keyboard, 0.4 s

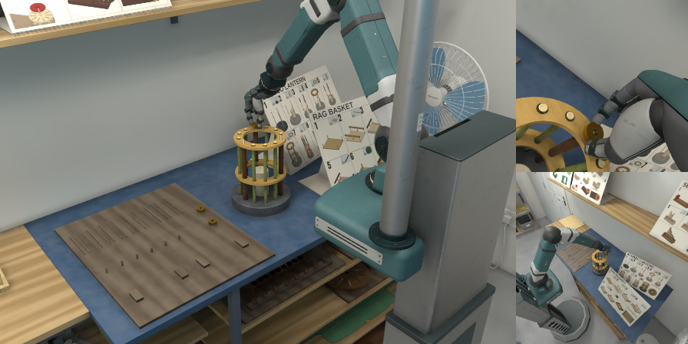R -19 666 1527, 0 100 0, -54 0 84, 9, tips 11 30 125, 19 64 126, 7 44 70. Base. Camera 1764, -1 48 88, 100 2 0

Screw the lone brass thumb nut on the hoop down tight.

> z6 thumb -2 -18 4 index -2 17 4
